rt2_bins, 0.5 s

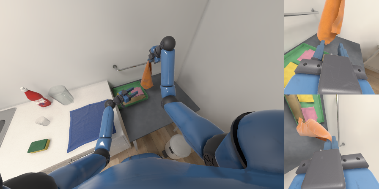R 711 -180 1235, 60 23 -76, 72 26 65, 5. L 613 -39 1033, 53 -84 -10, -85 -53 0, 46. Base. Head -10 52. Camera 104 -13 1631, 60 -11 -79, -17 -98 0

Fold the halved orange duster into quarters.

0 128 128 128 128 128 128 242 128 128 128 128 128 128 131 128 128 128 128 128
